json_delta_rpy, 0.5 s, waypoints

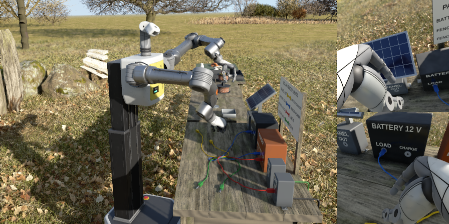R 478 100 106, -24 52 -82, 95 30 -9, 17, tips 15 28 134, 16 74 135, 7 47 80, -11 43 71. L 498 339 373, 13 -21 -97, -85 -53 0, 17, tips 15 -27 134, 16 -74 135, 7 -47 80, -11 -44 71. Base. Camera 873 -1774 812, -34 89 -29, 94 35 -2

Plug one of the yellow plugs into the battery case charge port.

{"right": {"position": {"x": -16.8, "y": -15.2, "z": -40.0}, "rotation": {"roll": 1.6, "pitch": -4.8, "yaw": 12.0}, "thumb": {"thumb_x": -0.2, "thumb_y": 0.1, "thumb_z": 0.0}, "index": {"index_x": -0.3, "index_y": -0.2, "index_z": -0.1}, "middle": {"middle_x": -0.1, "middle_y": 0.2, "middle_z": -0.2}, "ring": {"ring_x": 0.0, "ring_y": -0.1, "ring_z": 0.0}}, "left": {"position": {"x": 0.1, "y": -0.4, "z": -0.3}, "rotation": {"roll": 0.1, "pitch": 0.0, "yaw": 0.0}, "thumb": {"thumb_x": 0.1, "thumb_y": -0.2, "thumb_z": 0.2}, "index": {"index_x": 0.0, "index_y": 0.1, "index_z": -0.8}, "middle": {"middle_x": -0.1, "middle_y": -0.2, "middle_z": 0.2}, "ring": {"ring_x": 0.0, "ring_y": 0.0, "ring_z": -0.2}}, "base": {"forward": 0.2, "left": 0.1, "turn_left": 0.0}}
